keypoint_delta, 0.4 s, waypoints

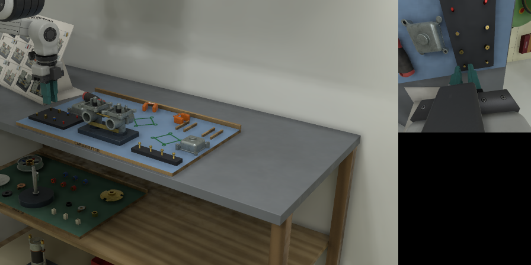R -479 642 1754, 0 100 -1, -54 0 -84, 18. Base. Camera 705, 1 39 92, 100 -2 0

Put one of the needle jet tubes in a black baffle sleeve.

R499526501499500501499500501 B500500500
